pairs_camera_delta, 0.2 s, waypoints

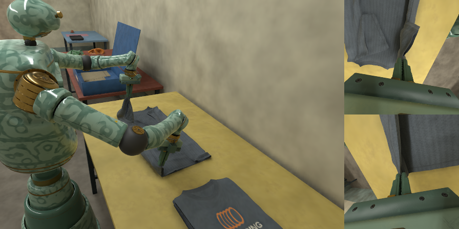R -47 212 1029, -33 90 28, 83 13 55, 3. L -254 -115 1371, -14 91 39, -88 7 -47, 3. Base. Camera 726, 4 -89 -45

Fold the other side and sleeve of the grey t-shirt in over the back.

R: position x=+6 y=+0 z=+4 rotation rx=-0.1 ry=+0.0 rz=-0.1 grip=+3 | L: position x=+24 y=+1 z=+16 rotation rx=+1.0 ry=+1.1 rz=-2.2 grip=+3 | base forward=+0 left=+0 turn_left=+0.0
